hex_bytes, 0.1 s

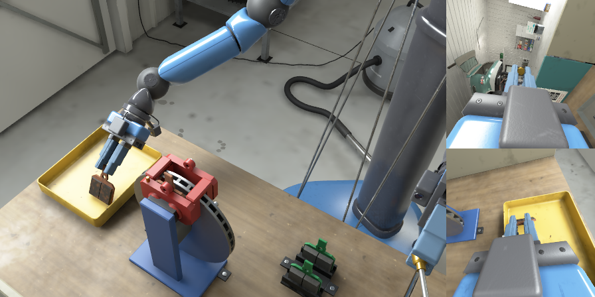R -272 857 717, -48 53 -70, -82 -1 57, 17. L 233 500 283, -60 0 -80, 0 100 0, 14. Base. Camera 1727, 0 74 67, 100 0 0

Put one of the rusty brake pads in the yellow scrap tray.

7FF7F87FE8007F78009A1800800800800800800FF6800800800
